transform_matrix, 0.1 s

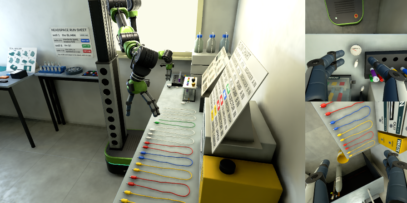R 341 -879 322, 17 -27 -95, 91 -33 26, 126, tips 0 -75 146, 12 74 147, -12 74 147. L 401 113 100, 0 0 -100, 18 98 0, 56, tips 0 37 145, 12 -36 146, -12 -36 146. Base. Camera 499 -1583 757, -13 87 -47, 99 13 -3
right matrix: 0.382 0.909 0.169 0.341 0.905 -0.330 -0.269 -0.879 -0.188 0.256 -0.948 0.322; gripper: 0.126; thumb: 0.000 -0.075 0.146; index: 0.012 0.074 0.147; middle: -0.012 0.074 0.147
left matrix: -0.983 0.183 -0.004 0.401 0.183 0.983 -0.002 0.113 0.003 -0.003 -1.000 0.100; gripper: 0.056; thumb: 0.000 0.037 0.145; index: 0.012 -0.036 0.146; middle: -0.012 -0.036 0.146
base: 0.000 0.000 0.000

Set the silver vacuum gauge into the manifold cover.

right matrix: 0.382 0.909 0.169 0.342 0.905 -0.330 -0.270 -0.879 -0.189 0.256 -0.948 0.322
left matrix: -0.983 0.183 -0.004 0.401 0.183 0.983 -0.002 0.114 0.004 -0.003 -1.000 0.077; thumb: 0.000 0.038 0.145
